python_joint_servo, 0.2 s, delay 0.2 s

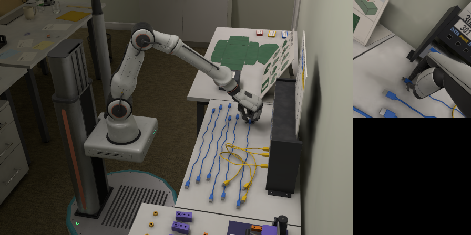R joints -17 16 112 -32 19 37, 661 184 20, 3 6 -100, 100 2 3, 0, tips 22 51 174, 24 80 176, 9 62 92, -14 59 82, -30 59 74. Torso joints 354. Base. Camera 720 -1508 1144, -21 81 -55, 97 23 -3
arm.servo_j([-0.304, 0.275, 1.949, -0.564, 0.327, 0.639])
arm.gripper.move(0.000)
arm.move_thumb(0.022, 0.051, 0.174)
arm.move_index(0.024, 0.080, 0.176)
arm.move_middle(0.009, 0.062, 0.092)
arm.move_ring(-0.014, 0.059, 0.082)
arm.move_little(-0.030, 0.059, 0.074)
torso.move(0.354)
base.move(0.000, 0.000, 0.000)

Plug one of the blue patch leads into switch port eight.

arm.servo_j([-0.309, 0.241, 1.944, -0.558, 0.378, 0.619])
arm.move_thumb(0.023, 0.064, 0.170)
arm.move_index(0.025, 0.067, 0.172)
arm.move_middle(0.009, 0.064, 0.090)
arm.move_ring(-0.014, 0.060, 0.080)
arm.move_little(-0.030, 0.059, 0.073)
